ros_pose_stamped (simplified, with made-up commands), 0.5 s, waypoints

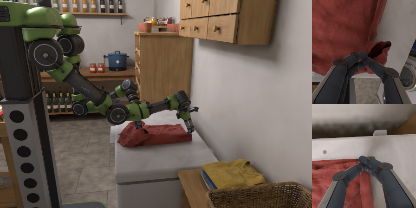R 749 -31 919, 36 -3 -93, 4 -100 5, 0, tips 0 1 144, 12 -3 145, -12 6 147. L 453 -8 954, 15 -21 -97, 14 -96 23, 0, tips 0 5 144, 12 -3 147, -12 -1 147. Base. Camera 374 -1168 1484, 14 94 -32, 99 -15 1
right_pose: {position: {x: 0.7494, y: -0.0307, z: 0.9191}, orientation: {x: 0.982, y: 0.026, z: 0.185, w: 0.019}}
right_gripper: {position: 0.0000}
right_thumb: {thumb_x: 0.0000, thumb_y: 0.0006, thumb_z: 0.1441}
right_index: {index_x: 0.0115, index_y: -0.0026, index_z: 0.1455}
right_middle: {middle_x: -0.0115, middle_y: 0.0058, middle_z: 0.1468}
left_pose: {position: {x: 0.4531, y: -0.0079, z: 0.9541}, orientation: {x: 0.989, y: 0.078, z: 0.066, w: 0.111}}
left_gripper: {position: 0.0000}
left_thumb: {thumb_x: 0.0000, thumb_y: 0.0048, thumb_z: 0.1444}
left_index: {index_x: 0.0115, index_y: -0.0026, index_z: 0.1469}
left_middle: {middle_x: -0.0115, middle_y: -0.0014, middle_z: 0.1468}
base: {forward: 0.0000, left: 0.0000, turn_left: 0.000}

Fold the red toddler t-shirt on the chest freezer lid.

right_pose: {position: {x: 0.7497, y: -0.0073, z: 0.9105}, orientation: {x: 0.975, y: 0.030, z: 0.188, w: 0.119}}
right_thumb: {thumb_x: 0.0000, thumb_y: 0.0258, thumb_z: 0.1267}
right_index: {index_x: 0.0115, index_y: -0.0218, index_z: 0.1333}
right_middle: {middle_x: -0.0115, middle_y: -0.0171, middle_z: 0.1345}
left_pose: {position: {x: 0.4520, y: 0.0291, z: 0.9338}, orientation: {x: 0.982, y: 0.059, z: 0.065, w: 0.169}}
left_thumb: {thumb_x: 0.0000, thumb_y: -0.0213, thumb_z: 0.1271}
left_index: {index_x: 0.0115, index_y: 0.0195, index_z: 0.1343}
left_middle: {middle_x: -0.0115, middle_y: 0.0214, middle_z: 0.1330}
base: {forward: 0.0000, left: -0.0001, turn_left: 0.000}
